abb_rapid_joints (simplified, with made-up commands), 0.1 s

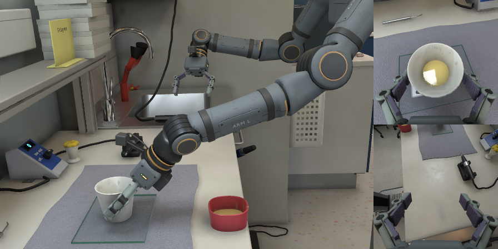R joints 20 19 81 60 -91 105, 553 -185 151, 15 66 -73, 97 -23 0, 106. L joints 32 18 42 42 -37 141, 698 360 37, 68 -11 -73, -17 -99 0, 103. Torso joints 872. Camera 478 1136 462, 7 -95 -30, -100 -6 -5
T_ROB_R: MoveAbsJ [19.8,18.6,81.1,60.0,-91.4,105.0], v10, fine, tool0;
T_ROB_R: g_MoveTo 105.6;
T_ROB_L: MoveAbsJ [32.0,17.7,41.6,41.9,-37.3,140.9], v10, fine, tool0;
T_ROB_L: g_MoveTo 102.6;
Set_torso [872.0];

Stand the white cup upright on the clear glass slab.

T_ROB_R: MoveAbsJ [19.7,18.6,81.2,60.0,-91.3,105.0], v10, fine, tool0;
T_ROB_L: MoveAbsJ [31.9,17.7,41.9,41.9,-37.5,141.1], v20, fine, tool0;
T_ROB_L: g_MoveTo 106.0;
